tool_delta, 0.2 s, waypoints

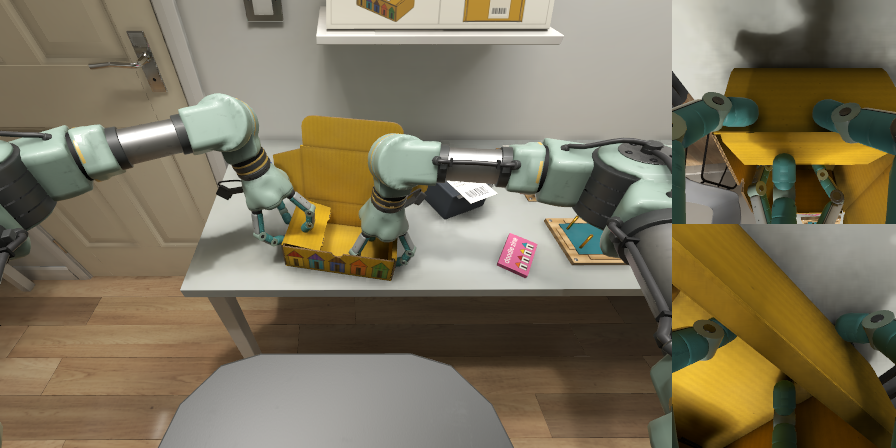R 83 517 398, -5 100 2, 10 3 -99, 66, tips 0 -42 145, 39 24 144, -30 17 144. L -90 464 417, 31 95 -5, -32 15 93, 44, tips 0 31 142, 26 -13 142, -26 -15 142. Base. Head 0 47. Camera 531, 0 73 68, 100 0 0

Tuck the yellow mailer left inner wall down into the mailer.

R500504518497499501502t500501501i496496501m493504503 L505500519482519501456t500480490i474513484m526515484 B500500500 E500500
